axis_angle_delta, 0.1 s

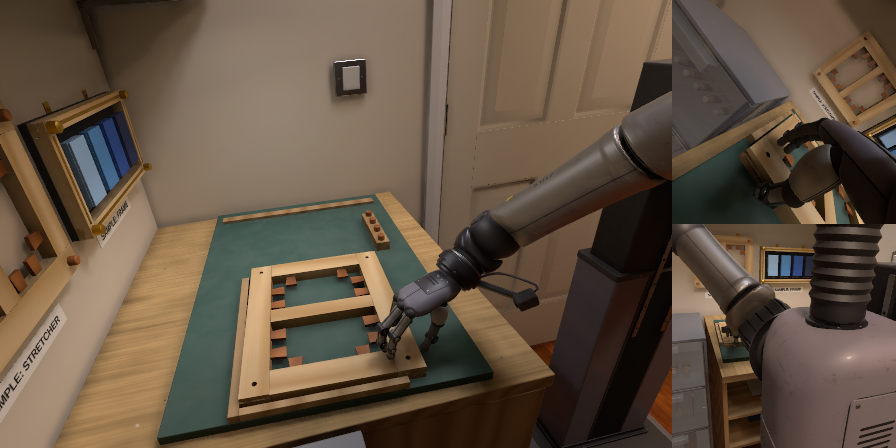R 72 -619 42, 6 -30 -95, 18 -93 31, 51, tips 13 8 104, 20 71 105, 5 71 105, -9 34 55. Base. Camera 437 -761 449, -88 13 -46, 19 98 -8

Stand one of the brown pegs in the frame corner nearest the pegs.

position: 0.0 0.0 1.4; gripper: 5.0; thumb: 0.0 0.0 0.0; index: 0.0 0.0 0.0; middle: 0.0 0.1 0.0; ring: 0.0 0.0 0.0
base: 0.0 0.0 0.0
